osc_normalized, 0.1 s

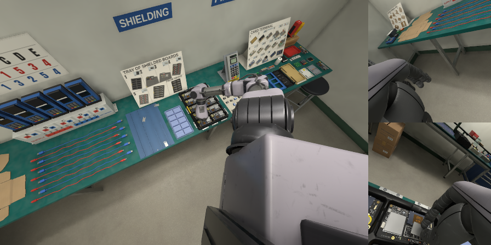R 146 -494 40, 0 1 -100, -41 91 0, 0, tips 15 38 124, 21 54 125, 5 44 64, -12 41 58, -28 39 52. L 299 359 194, 0 0 -100, -100 0 0, 96, tips 15 12 123, 26 -105 124, 5 -106 125, -16 -106 122, -40 -102 103. Base. Head -76 66. Camera 174 -58 900, 10 -40 -91, -97 -24 0

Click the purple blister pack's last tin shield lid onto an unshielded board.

[-0.015, 0.000, -0.012, -0.007, 0.004, 0.038, 1.00, 0.000, 0.000, 0.000, 0.000, 0.000, 0.000, 0.000, 0.000, 0.000, 0.000, 0.000, 0.000, 0.000, 0.000, 0.000, 0.000, 0.000, 0.000, 0.000, 0.000, 0.000, -1.00, 0.000, 0.000, 0.000, 0.000, 0.000, 0.000, 0.000, 0.000, 0.000, 0.000, 0.000, 0.000, 0.000, 0.000, 0.000, 0.000, 0.000, 0.000, 0.000, 0.000]
